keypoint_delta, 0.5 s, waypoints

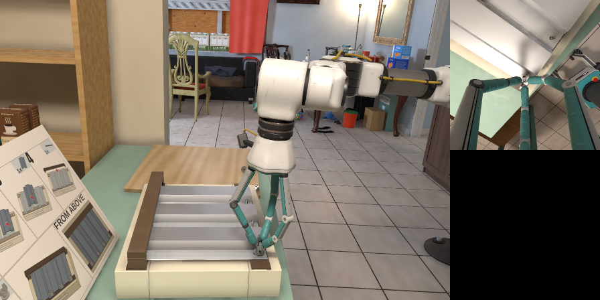R 83 382 616, -4 100 1, 99 4 11, 12, tips 0 -14 199, 11 6 198, -9 5 198. Base. Camera 483, 1 32 95, 100 -4 0

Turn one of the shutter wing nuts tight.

R567501511398466481474510495t500480501i518510501m481512501 B499500500
